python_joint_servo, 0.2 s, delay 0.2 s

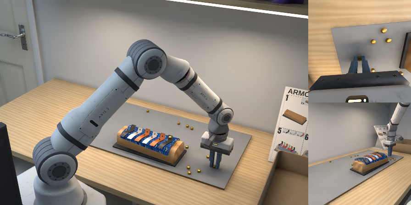R joints 28 42 95 0 43 -39, 567 -272 26, 0 0 -100, -18 98 0, 12. Torso joints 449. Camera -480 -769 896, 70 53 -47, 61 -80 1
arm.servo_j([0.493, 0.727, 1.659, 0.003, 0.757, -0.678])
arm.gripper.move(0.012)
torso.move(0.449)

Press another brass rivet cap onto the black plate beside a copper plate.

arm.servo_j([0.464, 0.611, 1.698, 0.003, 0.833, -0.648])
arm.gripper.move(0.000)
